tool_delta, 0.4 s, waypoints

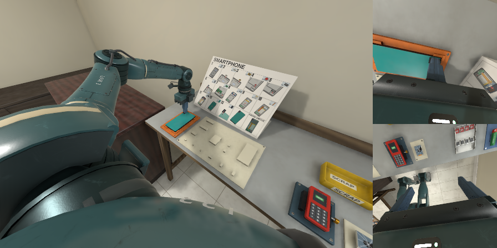R 454 201 -87, 0 100 0, 74 0 -67, 110. L -7 429 579, 1 100 -1, 66 0 75, 0. Base. Camera 460, 0 68 73, 100 0 0

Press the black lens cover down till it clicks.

R501499500500500500500 L500499503501500500501 B500500500
